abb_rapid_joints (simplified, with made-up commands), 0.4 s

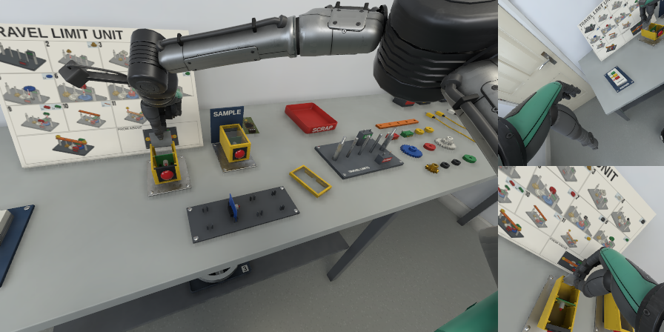R joints 131 17 -118 86 75 -59 82, 653 -11 98, 7 3 -100, 99 -8 7, 0, tips 15 38 124, 24 52 126, 7 54 125, -10 42 56, -22 42 51. L joints -57 68 131 120 108 -106 13, 287 443 316, 0 0 -100, -100 0 0, 96, tips 15 12 123, 21 -106 124, 4 -106 125, -13 -107 122, -28 -104 102. Torso joints 147. Base. Head -21 28. Camera 197 -33 390, 67 -32 -67, -35 -93 9
T_ROB_R: MoveAbsJ [130.5,17.2,-117.9,86.3,74.7,-59.1,82.0], v10, fine, tool0;
T_ROB_R: g_MoveTo 0.5;
T_ROB_R: Set_thumb [15.2,37.5,124.2];
T_ROB_R: Set_index [23.8,52.2,125.9];
T_ROB_R: Set_middle [7.0,53.8,124.9];
T_ROB_R: Set_ring [-10.1,42.4,56.1];
T_ROB_R: Set_little [-22.1,41.7,50.7];
T_ROB_L: MoveAbsJ [-57.0,68.5,130.7,119.5,107.9,-106.3,13.0], v10, fine, tool0;
T_ROB_L: g_MoveTo 96.0;
T_ROB_L: Set_thumb [15.0,12.0,123.1];
T_ROB_L: Set_index [21.1,-105.7,124.2];
T_ROB_L: Set_middle [4.0,-106.2,125.3];
T_ROB_L: Set_ring [-12.6,-106.9,121.5];
T_ROB_L: Set_little [-28.2,-104.4,102.2];
Set_torso [146.8];
Set_base [0.0,0.0,0.0];
Set_head [-21.2,28.4];

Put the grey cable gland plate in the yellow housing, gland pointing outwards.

T_ROB_R: MoveAbsJ [128.4,16.3,-120.1,86.4,71.8,-56.9,85.1], v80, fine, tool0;
T_ROB_R: g_MoveTo 0.0;
T_ROB_R: Set_thumb [17.6,49.6,120.1];
T_ROB_R: Set_index [22.2,46.1,122.9];
T_ROB_R: Set_middle [6.2,48.2,122.2];
T_ROB_R: Set_ring [-10.3,42.6,56.0];
T_ROB_R: Set_little [-21.6,41.8,50.9];
T_ROB_L: MoveAbsJ [-57.1,68.3,130.5,119.6,107.9,-106.2,12.9], v10, fine, tool0;
Set_base [0.0,0.1,0.0];
Set_head [-21.1,28.4];
